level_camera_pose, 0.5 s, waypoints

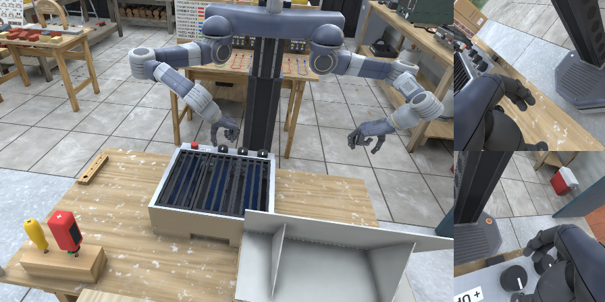R 9 607 857, -2 100 0, 83 1 56, 53, tips 15 13 124, 24 80 126, 6 81 126, -10 41 62, -22 40 56. L 512 588 813, 0 100 0, 88 0 -48, 52, tips 15 -13 124, 24 -81 125, 6 -80 125, -10 -40 66, -21 -39 60. Base. Camera 761, 2 61 79, 100 -4 0
R502652464498600500583501556053t500500500i500500500m500500500r500500500l500500500 L628647453500600500588500452052t500500500i500500500m500500500r500500500l500500500 B500500500

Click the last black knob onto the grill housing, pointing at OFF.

R502649464498600500583501556054t500498500i499502500m500502499r500500503l500500502
